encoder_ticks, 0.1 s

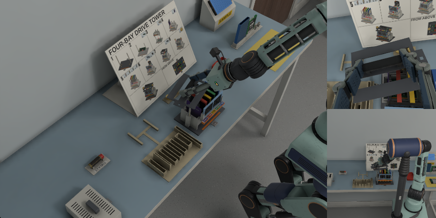R joints 21 15 69 128 91 -29 99, 477 298 191, 67 24 -71, 33 -94 -1, 74. Torso joints 278. Base. Camera -147 1064 1212, 45 -46 -76, -68 -73 4
2290,2218,2833,3503,3085,1718,3173,74,278,0,0,2048

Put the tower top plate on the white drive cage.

2293,2192,2814,3517,3116,1671,3224,65,278,0,0,2048
